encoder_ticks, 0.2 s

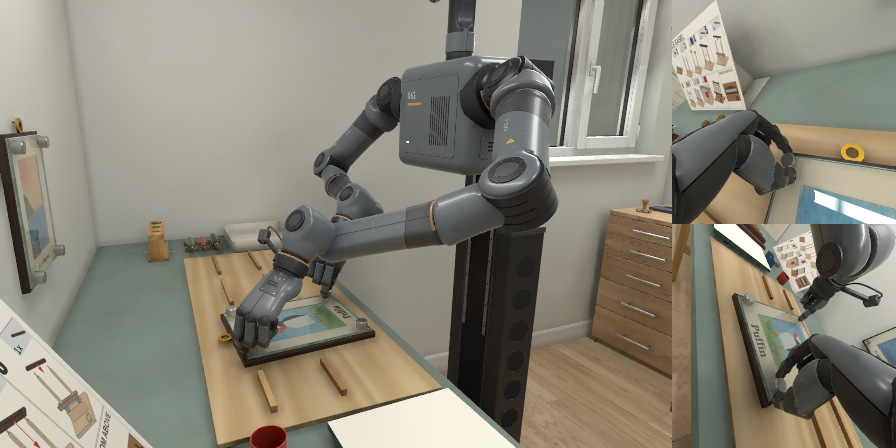R joints 28 44 -84 121 -10 -62 57, 386 6 44, 18 -10 -98, 75 66 7, 7, tips 15 30 123, 25 62 124, 6 44 71, -13 41 63. L joints 36 49 -68 99 16 -71 114, 593 188 42, 9 -17 -98, -77 -64 4, 7, tips 16 -30 123, 25 -62 124, 6 -44 71, -13 -40 63. Torso joints 729. Base. Camera 735 886 425, -38 -89 -23, -92 39 0
2367,2546,1091,3430,1939,1337,2700,7,15,30,123,25,62,124,6,44,71,-13,41,63,2461,2608,1277,3173,2233,1244,3345,7,16,-30,123,25,-62,124,6,-44,71,-13,-40,63,729,0,0,2048

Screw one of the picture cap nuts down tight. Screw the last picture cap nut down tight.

2283,2480,1179,3417,1964,1216,2878,0,17,41,120,24,53,122,6,44,68,-13,41,60,2526,2647,1197,3172,2252,1337,3104,0,17,-39,121,24,-52,121,6,-44,68,-13,-40,60,729,0,0,2048
